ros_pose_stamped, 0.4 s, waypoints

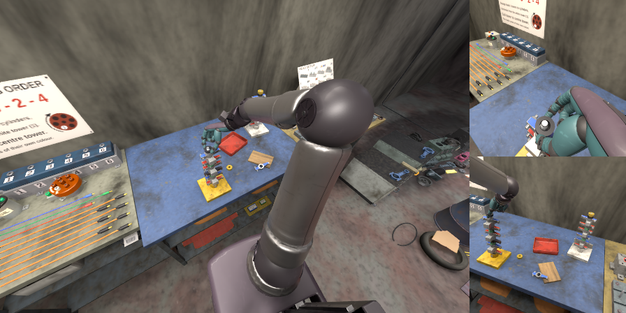R 506 68 1146, -27 42 -87, 85 53 0, 14, tips 15 26 124, 15 67 125, 6 44 66, -10 40 58, -21 40 53. Base. Head -19 48. Camera 16 127 1638, 63 -22 -75, -33 -94 0
pose: {position: {x: 0.5063, y: 0.0680, z: 1.1462}, orientation: {x: -0.469, y: -0.845, z: -0.124, w: 0.226}}
gripper: {position: 0.0143}
thumb: {thumb_x: 0.0154, thumb_y: 0.0261, thumb_z: 0.1239}
index: {index_x: 0.0150, index_y: 0.0672, index_z: 0.1247}
middle: {middle_x: 0.0063, middle_y: 0.0437, middle_z: 0.0659}
ring: {ring_x: -0.0096, ring_y: 0.0404, ring_z: 0.0581}
little: {little_x: -0.0211, little_y: 0.0400, little_z: 0.0527}
base: {forward: 0.0000, left: 0.0000, turn_left: 0.000}
head: {pan: -0.340, tilt: 0.843}

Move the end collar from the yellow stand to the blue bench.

pose: {position: {x: 0.5066, y: 0.0685, z: 1.1595}, orientation: {x: -0.469, y: -0.845, z: -0.124, w: 0.226}}
gripper: {position: 0.0000}
thumb: {thumb_x: 0.0171, thumb_y: 0.0432, thumb_z: 0.1193}
index: {index_x: 0.0181, index_y: 0.0509, index_z: 0.1203}
middle: {middle_x: 0.0063, middle_y: 0.0447, middle_z: 0.0629}
ring: {ring_x: -0.0104, ring_y: 0.0411, ring_z: 0.0565}
little: {little_x: -0.0213, little_y: 0.0414, little_z: 0.0510}
head: {pan: -0.338, tilt: 0.843}
